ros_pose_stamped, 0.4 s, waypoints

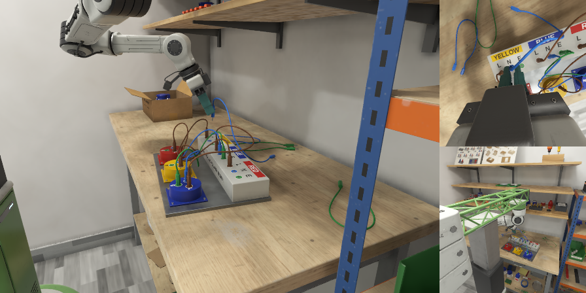R 569 170 175, 42 -7 -90, -15 -99 1, 11. Base. Camera 338 -771 387, 26 91 -33, 96 -27 -1
pose: {position: {x: 0.5686, y: 0.1695, z: 0.1746}, orientation: {x: 0.973, y: -0.074, z: 0.219, w: 0.021}}
gripper: {position: 0.0106}
base: {forward: 0.0000, left: 0.0000, turn_left: 0.000}

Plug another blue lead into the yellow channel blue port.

pose: {position: {x: 0.5575, y: 0.1847, z: 0.1172}, orientation: {x: 0.958, y: -0.104, z: 0.266, w: 0.032}}
gripper: {position: 0.0000}
